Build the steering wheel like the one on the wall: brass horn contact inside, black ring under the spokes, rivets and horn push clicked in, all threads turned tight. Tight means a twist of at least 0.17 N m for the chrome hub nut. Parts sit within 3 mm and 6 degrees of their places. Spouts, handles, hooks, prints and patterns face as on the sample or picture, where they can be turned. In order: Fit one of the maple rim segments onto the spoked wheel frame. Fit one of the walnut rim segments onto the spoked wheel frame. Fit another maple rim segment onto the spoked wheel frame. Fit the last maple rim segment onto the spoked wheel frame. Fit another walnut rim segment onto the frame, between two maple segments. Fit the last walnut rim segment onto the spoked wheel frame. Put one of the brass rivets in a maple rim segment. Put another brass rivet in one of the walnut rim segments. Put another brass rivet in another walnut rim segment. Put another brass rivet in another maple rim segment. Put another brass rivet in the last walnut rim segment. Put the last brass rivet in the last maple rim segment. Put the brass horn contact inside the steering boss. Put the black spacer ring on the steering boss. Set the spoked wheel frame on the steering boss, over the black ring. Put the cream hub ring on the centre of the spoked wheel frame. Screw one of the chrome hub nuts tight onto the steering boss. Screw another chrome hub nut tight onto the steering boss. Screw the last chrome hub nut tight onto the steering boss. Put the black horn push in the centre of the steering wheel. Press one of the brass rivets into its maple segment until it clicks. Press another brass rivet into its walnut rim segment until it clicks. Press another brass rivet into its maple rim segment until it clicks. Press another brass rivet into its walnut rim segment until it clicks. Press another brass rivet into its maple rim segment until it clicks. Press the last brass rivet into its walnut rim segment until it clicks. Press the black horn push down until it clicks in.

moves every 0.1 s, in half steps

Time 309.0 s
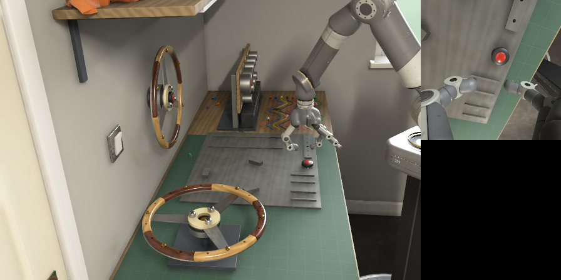C525 R579695634501600499600499506044t500465658i530624657m500533660r470624657e609551578

R532564535
R513548515
R503526504
hold
hold
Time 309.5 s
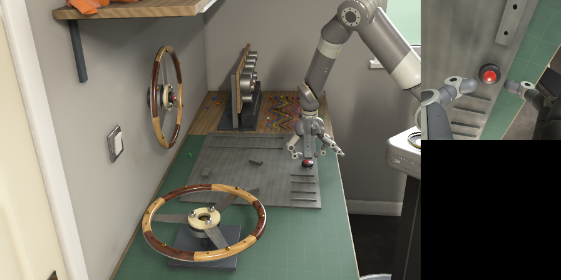C525 R583707639501600500600499507044t500465658i530624657m500533660r470624657e604557586

hold
hold
R500512500
R499526502
R499528502
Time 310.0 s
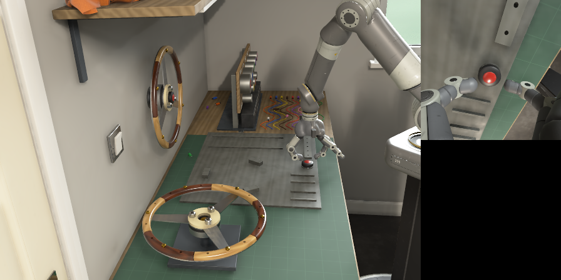C525 R583709639501600500600499507044t500465658i530624657m500533660r470624657e603559587

R500522500
R500512500e499504511
R500504500
hold
hold
Rt500506500m500495500
